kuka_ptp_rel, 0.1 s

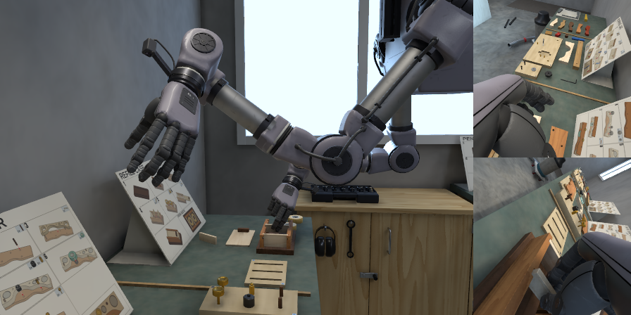R joints -12 13 108 54 -71 -101, 385 -216 58, 44 6 -89, -1 100 6, 2, tips 14 38 124, 21 54 126, 5 55 125, -12 43 55, -28 40 51. L joints 33 5 94 -35 -108 118, 572 420 366, 63 13 -77, 49 -84 25, 96, tips 15 12 123, 26 -105 124, 5 -106 125, -16 -106 122, -40 -102 103. Torso joints 668. Base. Camera 315 1000 439, 16 -98 -13, -99 -16 -2

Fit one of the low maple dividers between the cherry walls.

R: PTP_REL {A1 0.10, A2 -0.12, A3 -0.50, A4 0.02, A5 0.19, A6 -0.38}
R: GRIP(0.0)
